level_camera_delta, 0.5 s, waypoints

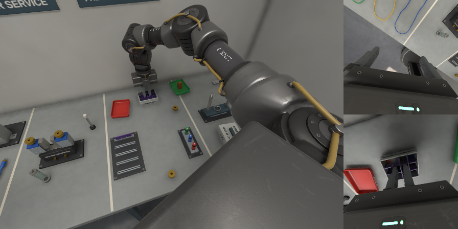R -127 540 597, 0 100 0, 95 0 32, 16. L -568 340 -4, 0 100 0, 77 0 64, 110. Base. Head -40 50. Camera 583, 0 77 64, 100 0 0

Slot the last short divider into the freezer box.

R492461475500479500500 L500500500 B500500500
